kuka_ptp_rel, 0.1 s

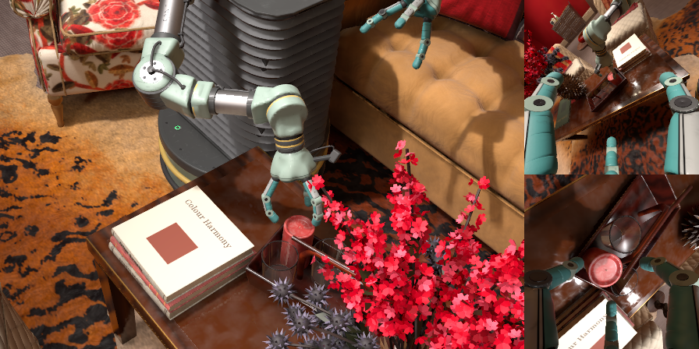R joints 54 46 -55 92 77 -97 129, 607 -344 583, 41 -9 -91, 40 -88 27, 90, tips 0 -53 146, 46 26 146, -46 26 146. L joints 63 37 -49 111 -104 71 -140, 496 10 821, 14 -87 -48, -98 -5 -19, 142, tips 0 82 147, 71 -41 147, -71 -41 147. Torso joints 100. Camera 1271 -1061 1690, -52 47 -72, 64 77 4

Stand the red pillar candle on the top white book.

R: PTP_REL {A1 -0.88, A2 -0.47, A3 -0.04, A4 -1.13, A5 -1.38, A6 1.65, A7 -0.99}
R: GRIP(90.1)
